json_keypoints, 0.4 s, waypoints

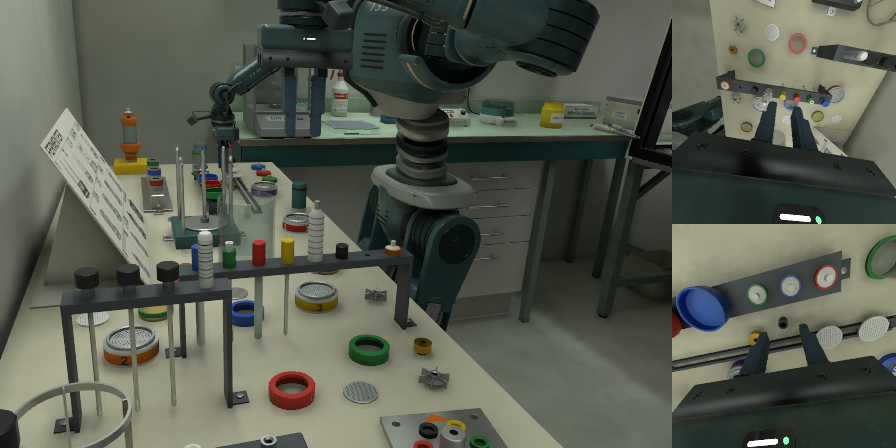R 337 -534 59, -1 0 -100, 1 -100 0, 42. L 363 418 333, 0 1 -100, 100 -6 0, 22. Base. Camera 558 1124 449, -31 -89 -32, -95 31 5
{"right": {"points": [337.9, -533.3, 179.2, 336.8, -502.7, 59.1, 337.3, -564.8, 59.3]}, "left": {"points": [363.4, 416.5, 452.5, 383.9, 417.0, 332.5, 342.5, 419.3, 332.6]}, "base": [0.0, 0.0, 0.000]}

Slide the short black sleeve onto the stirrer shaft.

{"right": {"points": [337.4, -533.2, 175.9, 336.6, -502.7, 55.7, 337.3, -564.8, 56.0]}, "left": {"points": [363.2, 416.0, 452.4, 383.6, 416.3, 332.3, 342.1, 418.7, 332.5]}, "base": [-0.1, 0.0, 0.000]}
